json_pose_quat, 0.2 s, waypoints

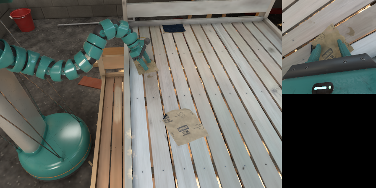R 736 2 465, 48 -16 -86, -31 -95 0, 55. Camera 662 -841 1144, 3 68 -73, 100 -6 -1
{"arm": {"position": [0.736, 0.002, 0.465], "rotation": [0.042, 0.953, -0.149, 0.258], "gripper": 0.055}}

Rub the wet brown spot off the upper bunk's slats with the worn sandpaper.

{"arm": {"position": [0.738, 0.005, 0.458], "rotation": [0.041, 0.955, -0.147, 0.256]}}
